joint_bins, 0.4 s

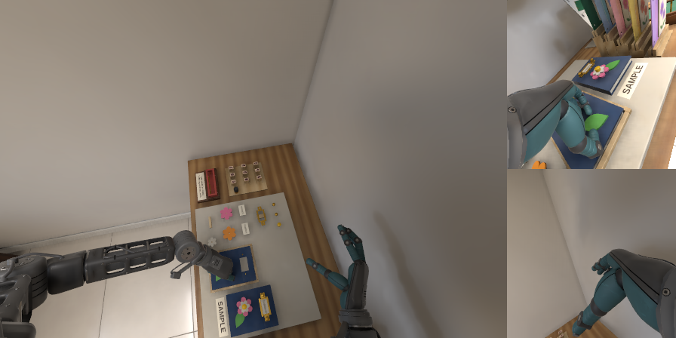R joints -46 14 -10 138 -7 -2 63, 372 -126 343, 62 68 -38, 77 -44 46, 96, tips 15 -12 123, 21 106 124, 4 106 125, -13 107 122. L joints 6 52 -60 106 72 -41 -63, 240 146 40, -5 -1 -100, 5 100 -2, 19, tips 15 -19 107, 19 -62 109, 6 -44 67, -11 -42 59. Torso joints 573. Base. Camera 223 21 900, 48 15 -87, 31 -95 0

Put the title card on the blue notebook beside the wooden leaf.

128 128 128 128 128 128 128 255 128 128 128 128 128 128 128 128 128 128 128 128 134 133 136 144 121 122 155 67 130 127 128 127 120 127 128 128 134 128 129 132 128 128 128 128
